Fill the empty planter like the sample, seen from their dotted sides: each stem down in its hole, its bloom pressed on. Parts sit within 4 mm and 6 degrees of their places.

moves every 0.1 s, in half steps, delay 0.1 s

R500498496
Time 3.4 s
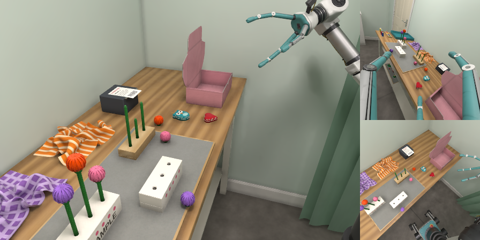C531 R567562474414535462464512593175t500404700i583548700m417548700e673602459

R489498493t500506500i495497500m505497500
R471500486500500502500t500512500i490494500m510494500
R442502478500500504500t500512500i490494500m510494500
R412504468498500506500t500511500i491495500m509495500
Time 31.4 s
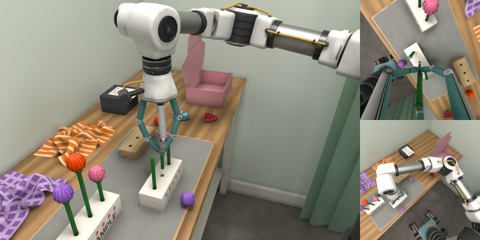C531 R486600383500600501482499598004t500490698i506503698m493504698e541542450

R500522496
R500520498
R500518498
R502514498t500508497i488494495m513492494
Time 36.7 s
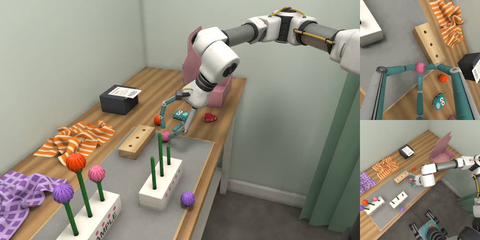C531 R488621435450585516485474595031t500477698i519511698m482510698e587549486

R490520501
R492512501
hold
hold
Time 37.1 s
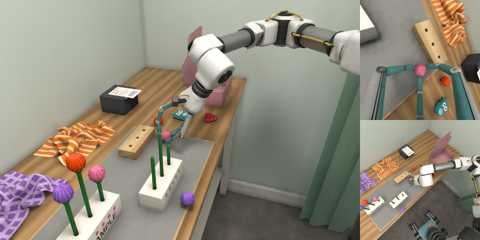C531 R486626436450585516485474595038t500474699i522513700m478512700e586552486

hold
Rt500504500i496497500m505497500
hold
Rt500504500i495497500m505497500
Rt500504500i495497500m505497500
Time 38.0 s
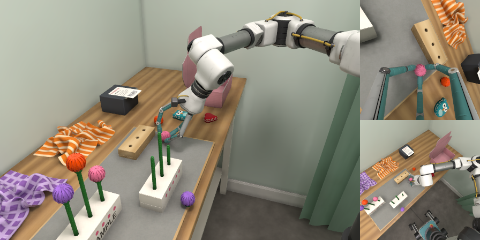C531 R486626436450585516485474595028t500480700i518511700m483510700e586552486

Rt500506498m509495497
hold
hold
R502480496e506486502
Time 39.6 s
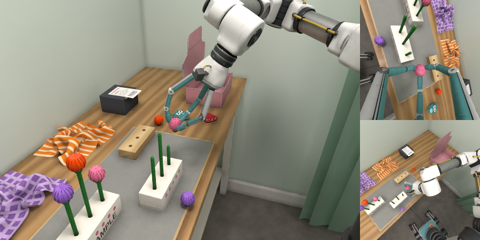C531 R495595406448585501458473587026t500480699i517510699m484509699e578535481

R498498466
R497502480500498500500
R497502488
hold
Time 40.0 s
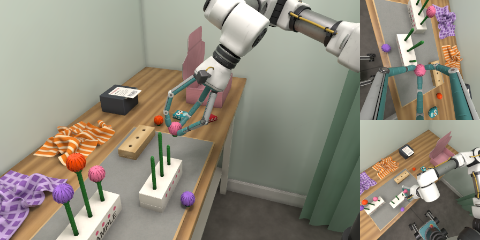C531 R495594399447585500456473586026t500480699i517510699m484509699e573533478

R500500496
hold
hold
hold
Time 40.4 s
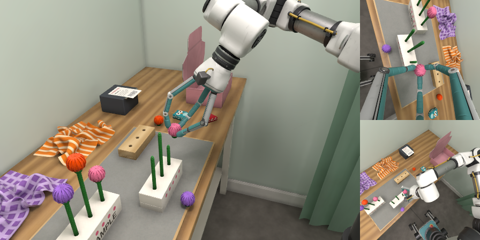C531 R495594398448585499456473586026t500480699i517510699m484509699e572534477

R493498488
R484498479
R480500473
R480504475
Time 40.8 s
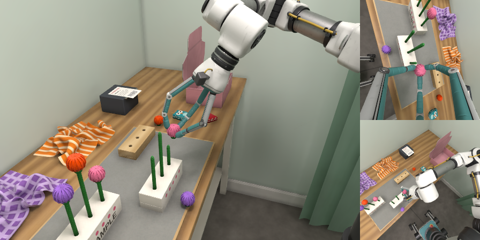C531 R494594397448585499456474586026t500480699i517510699m484509699e571533476

R487506481
R491506489
R496506494
R500508496
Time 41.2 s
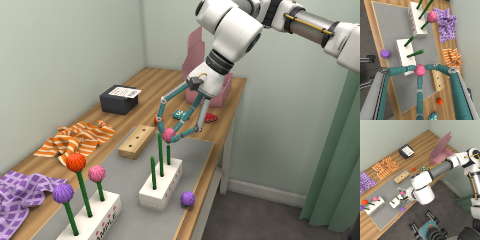C531 R491596394448585500456473586026t500480699i517510699m484509699e566534474

R502508496
R502510496
R500510498
R500508498
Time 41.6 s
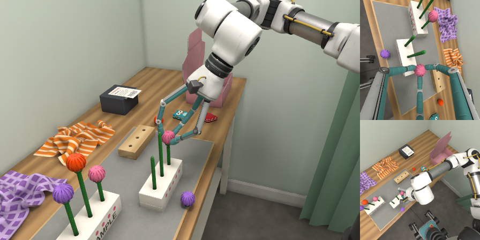C531 R491597393448585499456473586026t500480699i517510699m484509699e566535474

R500504498
R502502496
hold
hold
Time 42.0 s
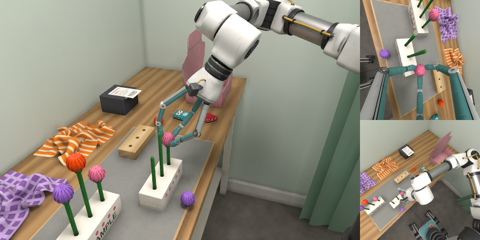C531 R491599394447585499456473586026t500480699i517510699m484509699e566536474

hold
R502502498
R502506498t500512496i484490495m516492495
R502510498t500518494i477486491m524488491
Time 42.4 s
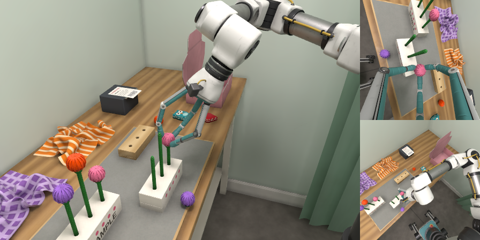C531 R491599393447585499456473586026t500480699i517510699m484509699e566536474

R502516498t500520493i472483488m527485489
R504520498t500522492i468481485m529482486
R504524498t500523491i463479482m532479484
R504528500i464480484m531478485
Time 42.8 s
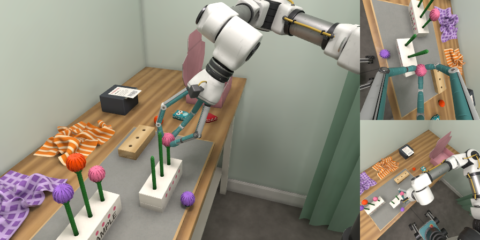C531 R491600393447585499456473586024t500483697i519510699m486511699e566536474

R502528500m531479485
R502528500
hold
hold
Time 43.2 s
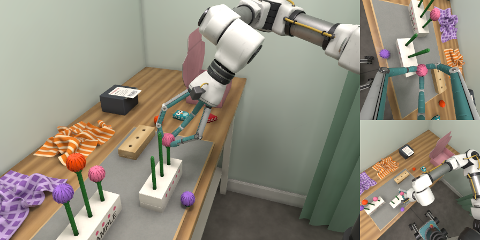C531 R491600393446584499457473586024t500485696i521511699m488513698e566537474

hold
R500516500t500518495i464480486m526477487
R500508500t500514497i468483489m521480490
R500500500t500511498i472485491m518482492
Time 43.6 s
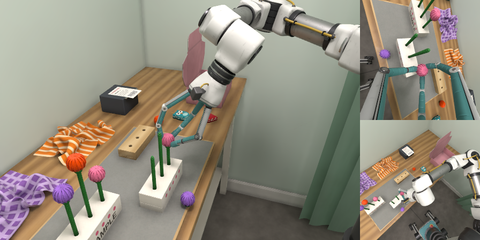C531 R491600393446584499457473586025t500486696i522511699m489514698e567537475

R500496498t500510498i475487492m516484493
R498494498t500509498i477489493m514486494
R498494498i480491494m514488494
Rt500510497i483491494m515490494e504490500
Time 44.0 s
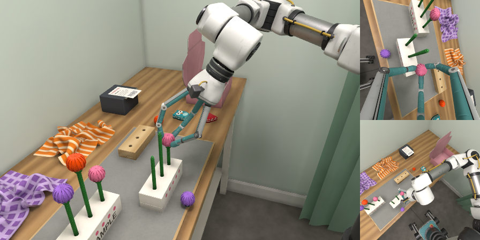C531 R491600393447585499456474586025t500482698i520510700m487511699e566537474

Rt500510497i485491495m515492494
Rt500505499i490493497m510495497
Ri490494497m510496497
Rt500506498i490494497
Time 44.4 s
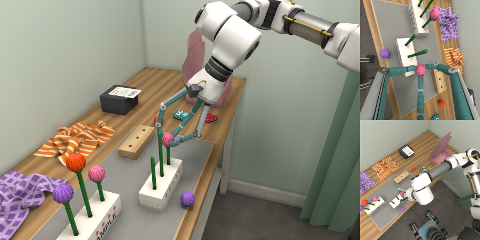C531 R491599394448585499456474586025t500482698i520509700m486511699e566535474

R502498498t500505499i493495498m507497498
Rt500502499i498498499m502499499
Rt500499500i500501500m499500500
Rt500499500i501501500m499500500
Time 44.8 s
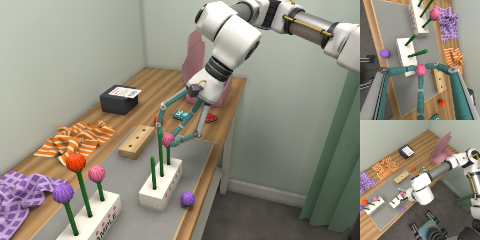C531 R491599394448585499456474586027t500481698i521509700m486511699e566535474

Rt500498500i501501500m498501500
Rt500497500i502501500m498501500
Rt500494501i504503500m494503500
Rm493503500
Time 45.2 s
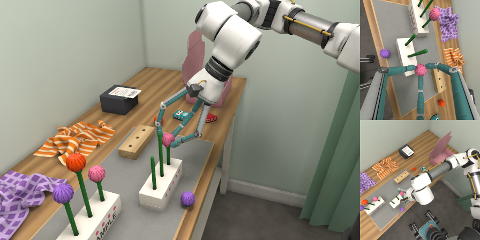C531 R491599394447585499456473586031t500478698i522511700m484512699e567535474

Rt500496501i502502500m494502500
Rt500498500
Rt500498500i499501499m498499500
hold
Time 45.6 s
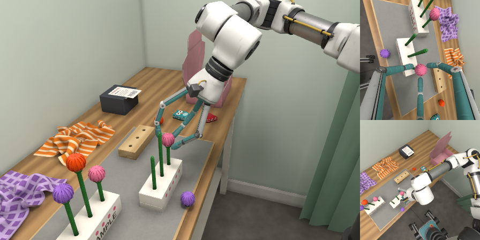C531 R491599394447585499456473586043t500472699i525514700m476515699e566535474

hold
hold
R502496496
R510482497
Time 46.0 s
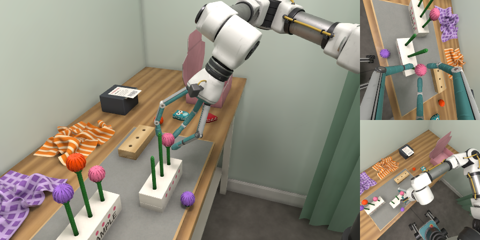C531 R491599394447585499456473586043t500472699i524514699m475514699e566535474

R522464496
R540442495
R555434486500498500500
R559468462500492500500
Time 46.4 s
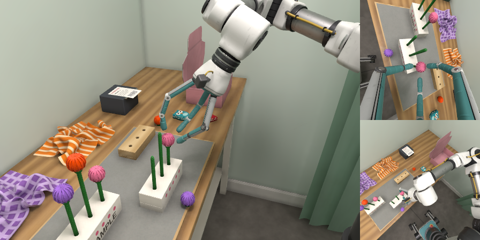C531 R497591393447585499456473586043t500472699i524514699m475514699e569530475

R558518438500486498500
R549562422500480498500
R539582421500478498500
R531586426500480500500
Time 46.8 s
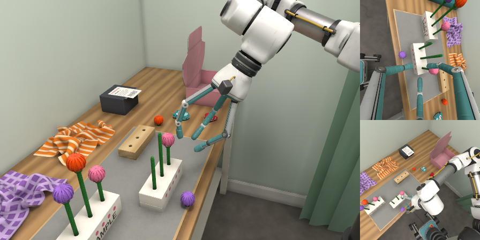C531 R505596383448585495448474582043t500472699i524514699m475514699e566531473

R524584436500482500500e458544475
R514574449500486500500e467540480
R507560463e475534484
R502544476
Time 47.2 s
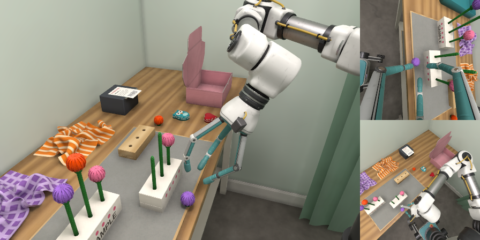C531 R509611372449585489440474576043t500472699i524514699m475514699e557538468

R499528486500498500500
R499518492
R498510496
hold
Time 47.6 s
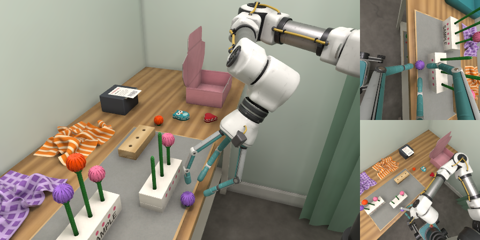C531 R509616370449585489439474575043t500472699i524514699m475514699e554542465

hold
hold
R494510494t500502500i498499500m502499500
R487522493t500503499i496498499m504498499
R481532491t500507499i492495498m509495498
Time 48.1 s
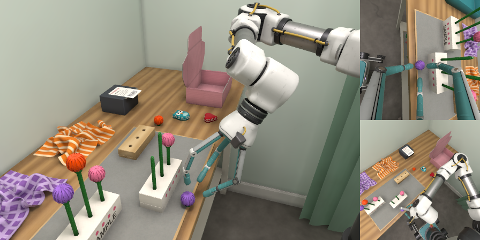C531 R508617370449585489439474575043t500472699i524514699m476514699e554543465

R479534493t500501500i500499500m501500500
R479532493t500504499i496497499m505497499
R484526495t500497501i504502502m496502501
R488520495m497502501
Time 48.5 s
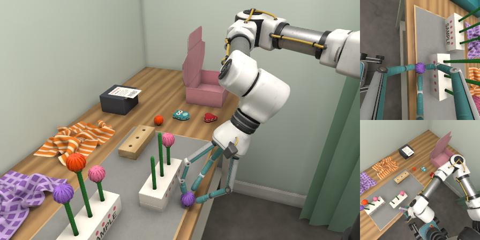C531 R505623369449585489439474575033t500476699i520511698m481511699e552547464

R494512494
R498506496i501501500
hold
hold
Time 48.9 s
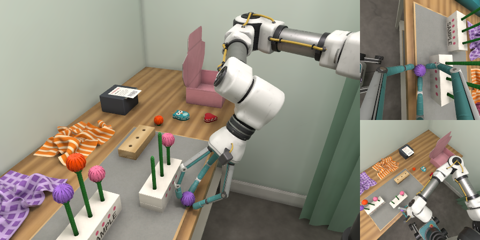C531 R503626369449585489439474575038t500474699i523513700m478513699e552549463

R500498498t500503500i497499500m502498500
Rt500505500i496498500m504497500
Rt500505500i496498500
Rt500505500i496497500m504498500
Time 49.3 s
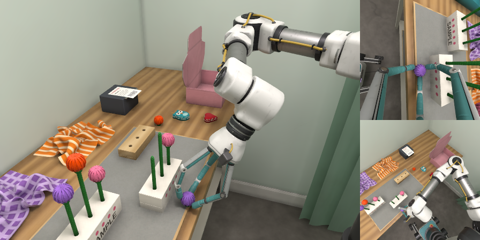C531 R503626369449585489439474575031t500478699i519511699m481511699e552549463

Rt500505500i496497500m504498500
Rt500501500i499499500m501499500
Rt500504498i493496497m507496497
Rt500507497i490494496m509494496
Ri491495497m509495497
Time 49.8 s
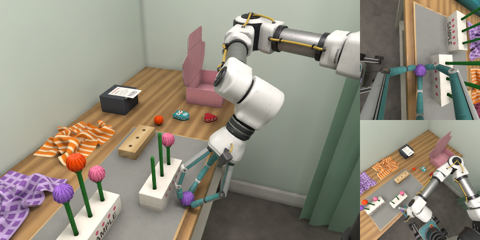C531 R503626369449585489439474575028t500480700i518511700m482510700e552549463

hold
hold
R502482496t500509498i488492496m513493496
R500462496500502500500t500510497i487492495m514493495
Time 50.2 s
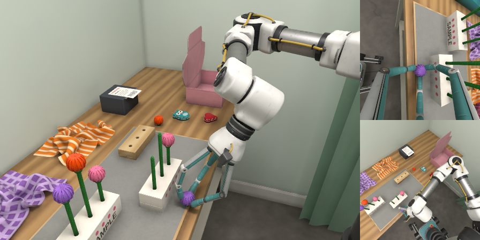C531 R503626369449585489439474575026t500481699i517511699m483510699e552549463

R498432498500510500500
R494412502500520500500i486492495
R490400503500530500500e491434481
R486400505500536500500
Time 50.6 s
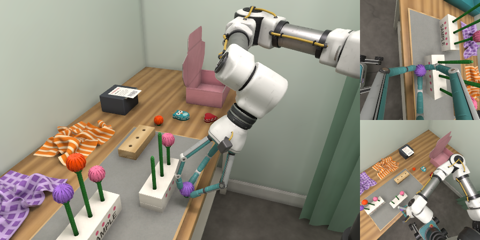C531 R502616369449585491443474578025t500481699i517510699m483510699e551543463

R482404503500540500500m513492495
R480408505502540500500
R474412506502538500500
R470416504502534500500
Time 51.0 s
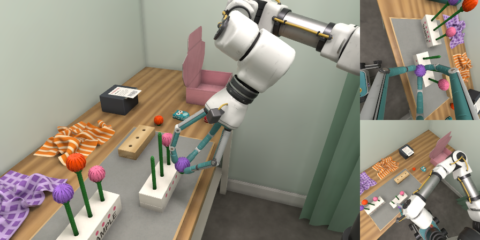C531 R499599371448585503463474589025t500481699i517510699m483509699e548531456

R468432502500526500500
R468450500500516500500
R472472500
R478488498
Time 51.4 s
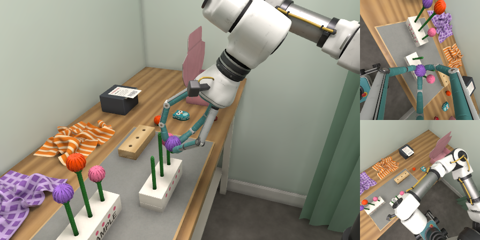C531 R494587373450586512479474594025t500481699i517510699m483509699e546524451

R486498495
R492500495500500502500
hold
hold
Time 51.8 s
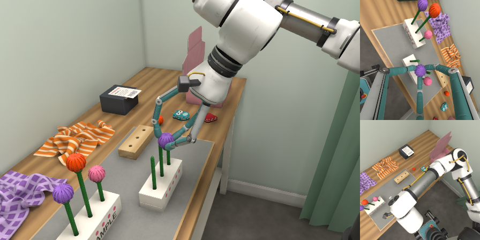C531 R491586373450586513480474594025t500481699i517510699m483509699e546524450

hold
R487498493
R473500488
R463500485
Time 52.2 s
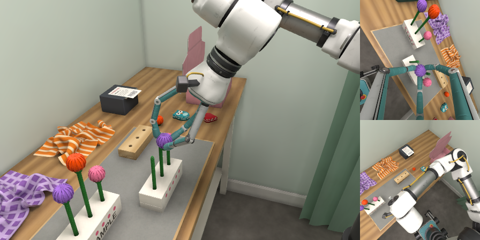C531 R489586372449585513480474594025t500481699i517510699m483509699e545524450

R463502485
R473504488m514493495
R483506491
R494508494
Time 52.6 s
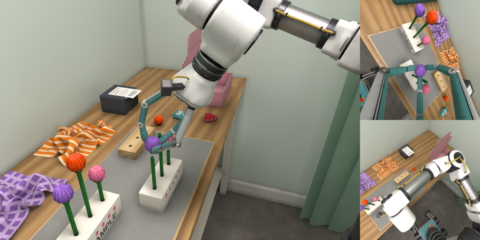C531 R483587370449585513480474594025t500481699i517510699m483509699e543525446

R500510496
R502510498
R502510498
R500508498
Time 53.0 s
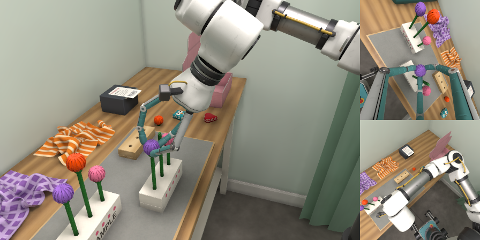C531 R483588370449585513480474594025t500481699i517510699m483510699e542526446

R500508498
hold
R502502496
hold
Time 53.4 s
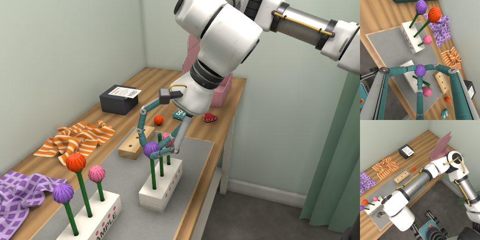C531 R483590370449585513480474594025t500481699i517510699m483510699e542526447

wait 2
R502502498t500512497i483490494m517491494
R502506496t500521493i472483488m528485488
R502510496t500525490i467480484m533482484
R504514496i466480483m533481484
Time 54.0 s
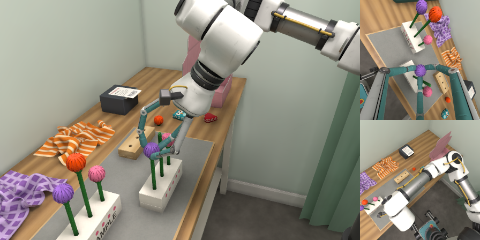C531 R483590370449585513480474594025t500482699i517510699m484510699e542527447

R504520496t500524491i465480483
R504524498t500523492i465480484m531479485
R502526498t500522492
R502528498t500523491i465480484m530479485
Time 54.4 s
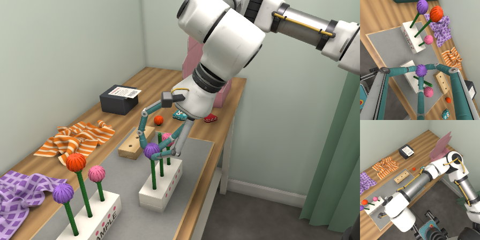C531 R483591370448585513480474594024t500484697i519511699m486512698e542527446

hold
hold
hold
R498514500
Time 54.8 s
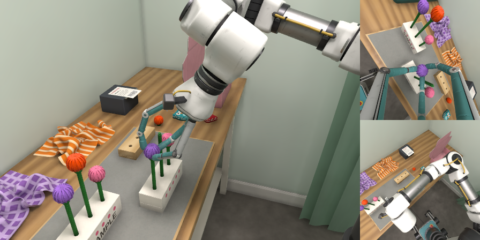C531 R484592369448584512480474595024t500486696i522511699m489514697e542528446

R498506502t500517495i467483488m522479490
R498498502t500513497i471485490m518481492
R498494500t500511497i474487491m516483493
R500492498t500511497i477489493m514485494
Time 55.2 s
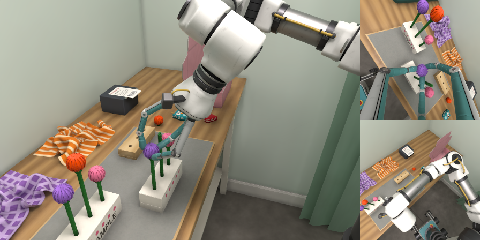C531 R483591370448585512480474594025t500485697i521510699m488514698e542527447

R500492498t500511497i481491494m514488494
Rt500510497i484491495m515490494
Rt500510497i486491496m515492495
Ri487491496m514493495
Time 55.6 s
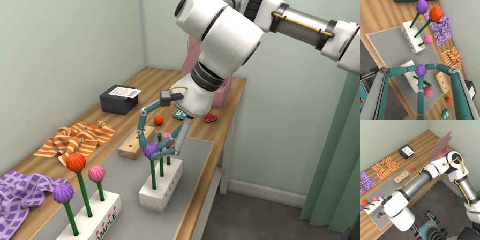C531 R483590370449585512480474594025t500483698i519510699m486512699e542527446

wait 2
Rt500506499i492495498m508495498
Rt500501500i499499500m501499500
Rt500499500i501500500m499500500
Rt500499500i501501500m499501500
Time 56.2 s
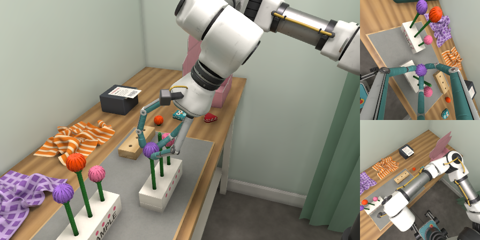C531 R483590370449585512480474594027t500482698i521510700m486513699e542527447

Rt500498500i501501500m498501500
Rt500498500i502501500
Rt500493500i504503500m494502500
Rt500493501i502502500m493501500
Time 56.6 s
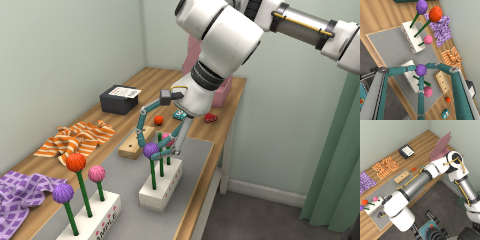C531 R483590370449585513480474594032t500480698i523511700m483514699e542527447

Rt500494501i501502499m494500500
hold
Rm498500500
Rt500499500m499500500
hold
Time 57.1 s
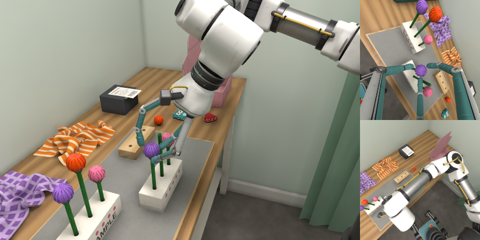C531 R483590370449585513480474594043t500472699i525514699m476515699e542527447

hold
R512482493
R524462492
R540436495
R547426511
R538450549500504500500
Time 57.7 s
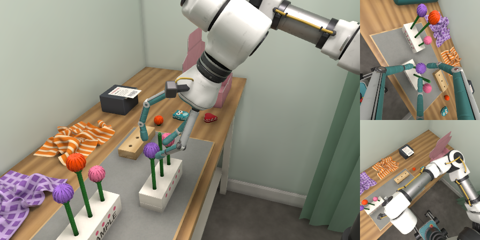C531 R486585369449585512480474594043t500472699i525514699m476515699e543523447

R522486591502506500500
R506518618502508500500
R499532626500508500500
R497538625500510500500
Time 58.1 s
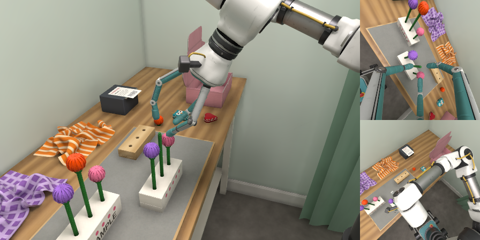C531 R491580383449585514482474595043t500472699i525514699m476515699e552522458

R497540623502510500500
R495544621502510500500
R493546621502510502500
R492548619500512502500e582536558
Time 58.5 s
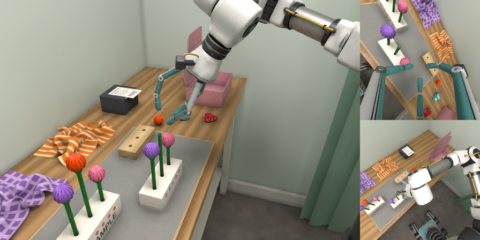C531 R490589409450585517489474596043t500472699i525514699m476515699e569532475

R492548619502512502500e580538552
R490548619502512500500e575538545
R490552617502510500500e573540539
R490554617500510502500
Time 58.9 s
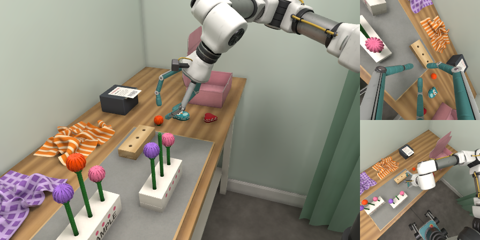C531 R488596428451585521495473596043t500472699i525514699m476515699e579537482

R490558615500508502500
R488560611500508502500
R487560603502506500500
R488556583502504500500
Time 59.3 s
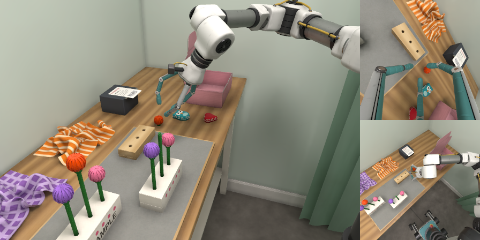C531 R486607449451584523500474596043t500472699i525514699m476515699e591544487

R490548563
R493536539
R496526522
R497516508
